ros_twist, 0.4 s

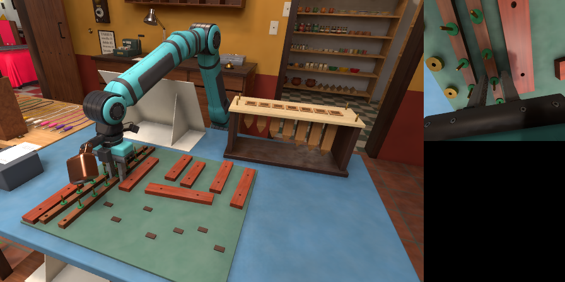R 773 -347 803, 0 0 -100, 29 96 0, 27. Base. Camera 1351 -55 1248, -88 -1 -47, -3 100 4

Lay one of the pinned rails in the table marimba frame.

twist: {linear: {x: -0.001, y: -0.001, z: 0.001}, angular: {x: 0.00, y: 0.00, z: 0.00}}
gripper: {position: 0.020}
cmd_vel: {linear: {x: 0.000, y: 0.000}, angular: {z: 0.000}}
